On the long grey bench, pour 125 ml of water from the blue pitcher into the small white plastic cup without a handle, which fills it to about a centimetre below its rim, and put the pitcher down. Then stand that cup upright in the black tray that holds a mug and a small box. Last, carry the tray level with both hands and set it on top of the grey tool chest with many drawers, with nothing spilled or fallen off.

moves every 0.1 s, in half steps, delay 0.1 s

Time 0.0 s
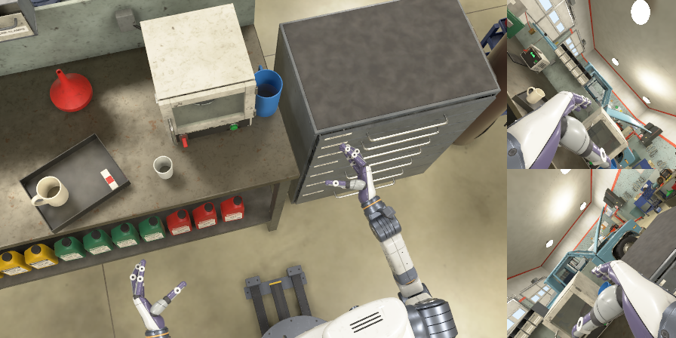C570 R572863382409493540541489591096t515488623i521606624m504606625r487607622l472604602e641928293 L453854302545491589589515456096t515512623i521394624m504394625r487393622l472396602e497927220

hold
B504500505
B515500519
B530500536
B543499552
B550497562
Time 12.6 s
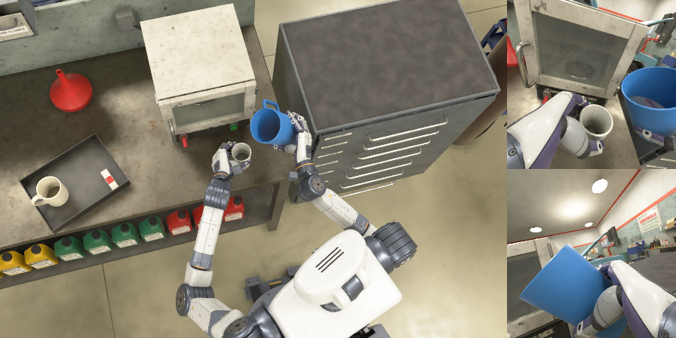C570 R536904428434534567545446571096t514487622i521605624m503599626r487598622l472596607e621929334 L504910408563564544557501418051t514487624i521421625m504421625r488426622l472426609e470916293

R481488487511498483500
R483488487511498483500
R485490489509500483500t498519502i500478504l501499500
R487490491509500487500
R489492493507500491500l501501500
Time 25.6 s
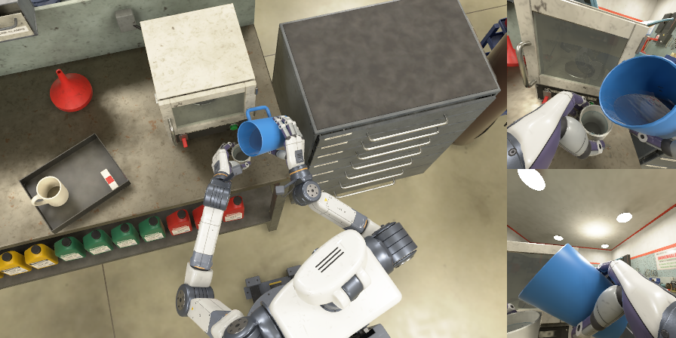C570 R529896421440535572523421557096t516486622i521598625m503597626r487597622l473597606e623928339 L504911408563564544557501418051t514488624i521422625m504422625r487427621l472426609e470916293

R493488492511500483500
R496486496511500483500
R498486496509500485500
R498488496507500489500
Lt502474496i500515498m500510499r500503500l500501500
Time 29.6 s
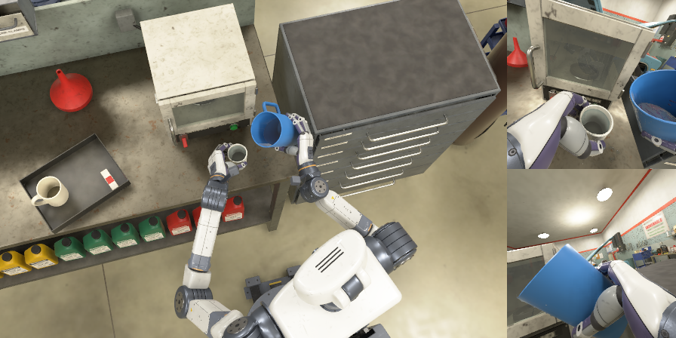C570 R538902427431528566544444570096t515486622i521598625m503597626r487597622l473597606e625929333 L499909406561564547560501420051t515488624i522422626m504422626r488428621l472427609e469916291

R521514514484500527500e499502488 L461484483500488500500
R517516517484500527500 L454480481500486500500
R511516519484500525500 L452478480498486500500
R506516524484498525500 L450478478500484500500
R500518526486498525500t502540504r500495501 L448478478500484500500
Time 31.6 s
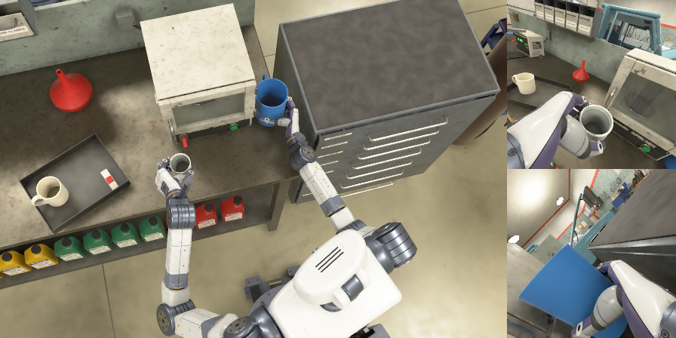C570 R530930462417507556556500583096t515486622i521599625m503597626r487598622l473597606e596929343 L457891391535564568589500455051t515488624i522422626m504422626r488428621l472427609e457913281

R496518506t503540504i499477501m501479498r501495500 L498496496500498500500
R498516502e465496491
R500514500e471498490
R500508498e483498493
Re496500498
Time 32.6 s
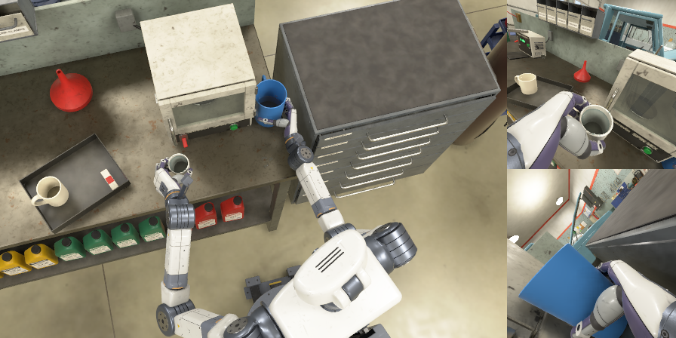C570 R529935464417507556556499583096t516486622i521598625m503597626r487597621l473597606e586928341 L456891390534564569590500456051t515488624i522422626m504422626r488428621l472427609e457912281

Rt500540504r500495501e504502502
Re504500502
Re504500502
Re502500502
Re502500502
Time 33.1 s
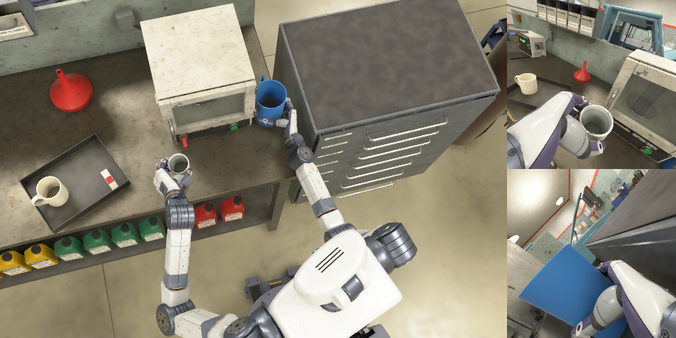C570 R529935464417507556556499583096t516486622i521598625m503597626r487598622l473597606e586928341 L456891390534564569590500456051t515488624i522422626m504422626r488428621l472427609e457912281

Re504500502
Re504500502
R500498500500500500500
R500502500
R500508500
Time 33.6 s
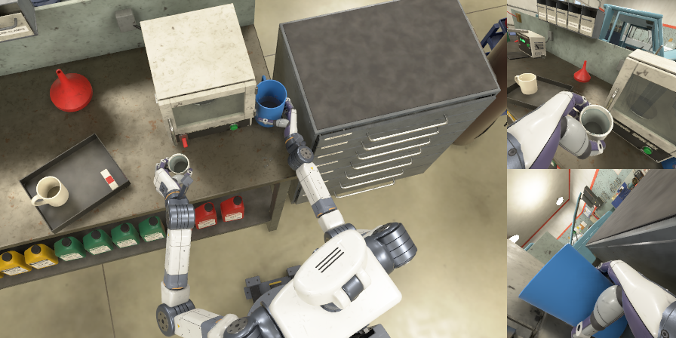C570 R529935464417507556556499583096t515486622i520598625m503597626r487598622l473597606e586928341 L456891390534564569590500456051t515488624i522422626m504422626r488428621l472427609e457912281

R500512500498500502500
R500496500498500500500 L500500500
R500496500
hold
R498498498500500502500
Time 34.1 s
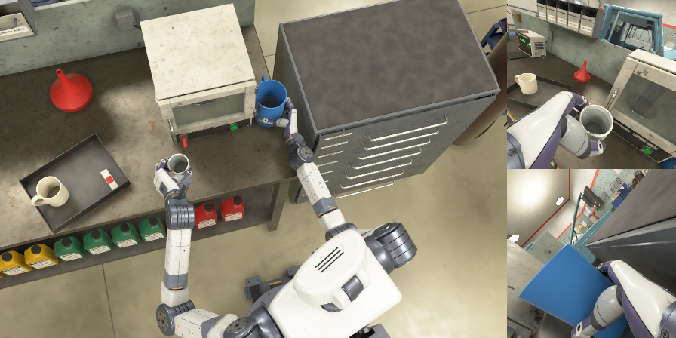C570 R529935464417508556556499583096t515486622i521598625m503597626r487598622l473597606e587928341 L456891390534565569590500456051t515488624i522422626m504422626r488428621l472427609e457913281

hold
hold
hold
hold
hold
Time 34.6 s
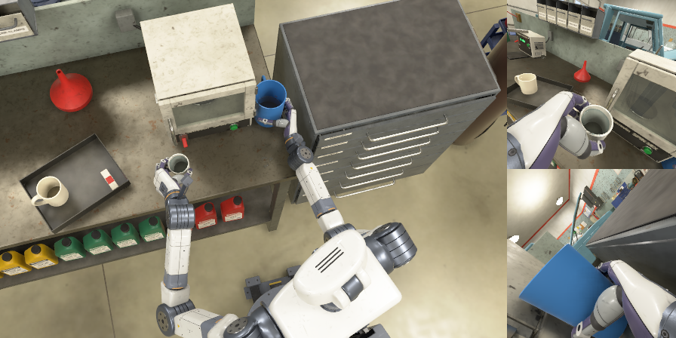C570 R529935464417507556556499583096t515486622i520598625m503597626r487598622l473597606e586928341 L456891390534564569590500456051t515488624i522422626m504422626r488428621l472427609e457913281

hold
hold
hold
hold
hold
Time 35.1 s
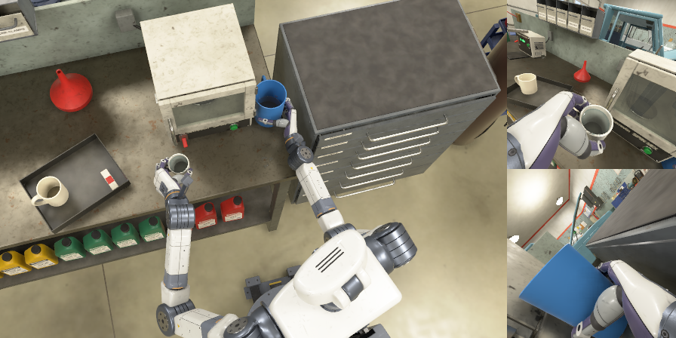C570 R529935464417507556556499583096t515486622i520598625m503597626r487598622l473597606e586928341 L456891390534564569590500456051t515488624i522422626m504422626r488428621l472427609e457913281

R500500500t501536505i500480502m501483499r500496500
Rt500516504i500491502m501491500r500498500
Rt500500499i500501500m500501500r500501500
Rt500498499i500502500m500503500r500503500l500502499
Rt500496498i500504500m500504500r500503500l500504498
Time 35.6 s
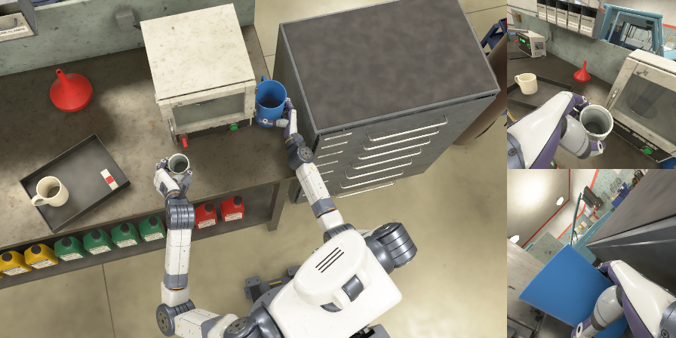C570 R529934464417507556556499583096t515485621i520600625m503599626r487599622l473597606e585928341 L456891390534564569590500456051t515488624i522422626m504422626r488428621l472427609e457913281

Rt500491496i500515495m500518494r500515495l500513492
Rt500485490i500518491m501518492r501514495l500513492
Rt501491494r501513495
R500502500t500501499i501505496r500508496l499507495
Rt500505502
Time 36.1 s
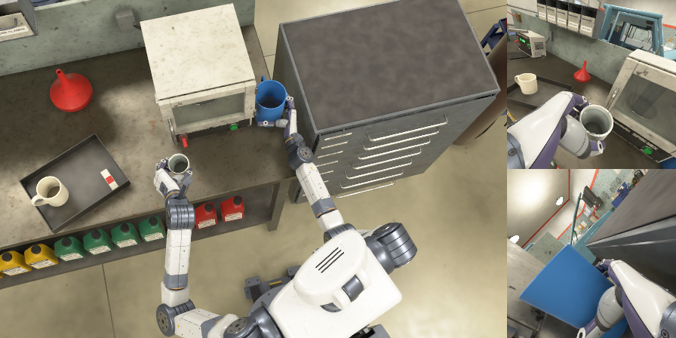C570 R529934464417507556556499583096t515470613i520619616m504618618r488616616l473612597e585928341 L456891390534564569590500456051t515488624i522422626m504422626r488428621l472427609e457913281

Ri500499501
Rt500502501
hold
Ri500499500
hold
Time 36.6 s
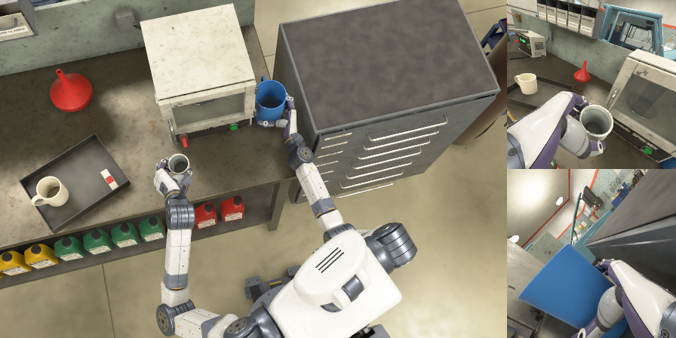C570 R529935464417507556556499583096t515476616i521618617m504618618r487619614l472614595e585928341 L456891390534564569590500456051t515488624i522422626m504422626r488428621l472427609e457913281

hold
hold
hold
hold
R500500502
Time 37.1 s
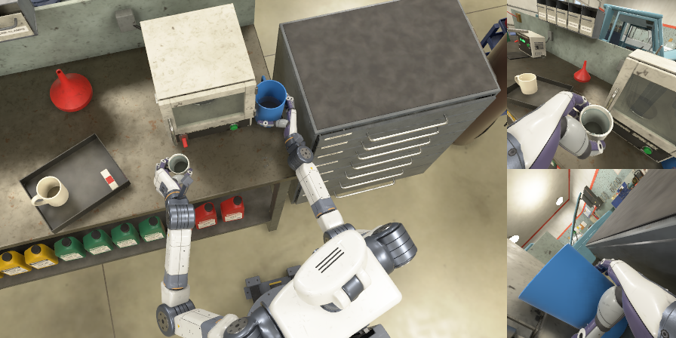C570 R529935464417507556556499583096t515476616i521618617m504618618r487619614l472614595e585928341 L456891390534564569590500456051t515488624i522422626m504422626r488428621l472427609e457913281

hold
hold
hold
R511496485t500497499i500502499m500502499r500502499l500503497
R522490472t500496497i500504497m500504497r500503497l500504496
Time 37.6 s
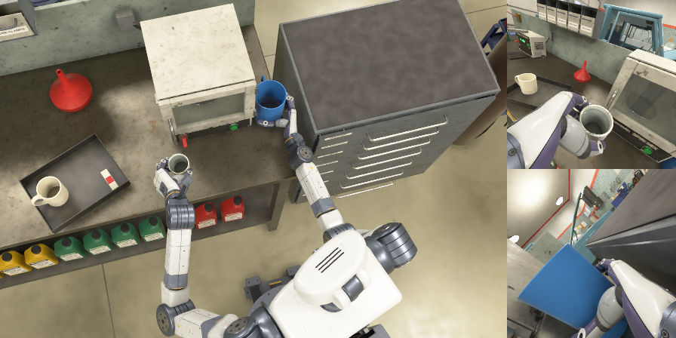C570 R529935464417507556556499583096t515476616i521618617m504618618r487619614l472614595e585928341 L456891390534564569590500456051t515488624i522422626m504422626r488428621l472427609e457913281

R531484456t500496498
R530474448t500499499i500501499m500501499r500501499l499503497
R529468436
R527460428t500502501i500499501r500498502l499500500
R516454423498498498500t500505503i500498502m500499501e582500472
